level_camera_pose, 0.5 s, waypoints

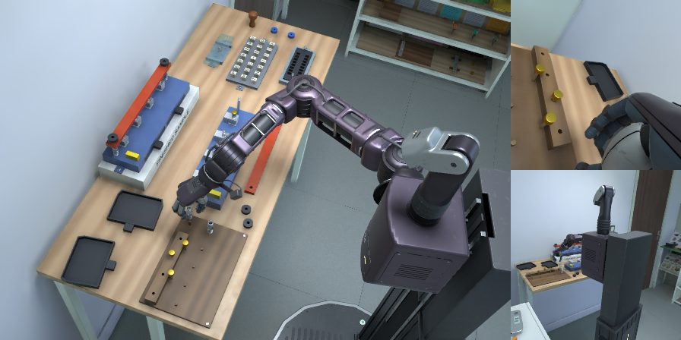R -65 1192 731, -1 100 0, -93 0 -37, 25, tips 13 21 104, 20 58 105, 5 58 105, -9 34 55, -18 32 50. Base. Camera 1284, 7 80 59, 100 -8 0
R484798433499600500407500463025t500500500i500500500m500500500r500500500l500500500 B500500500

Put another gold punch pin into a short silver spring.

R480801418500600500403500477025t500499500l501500499
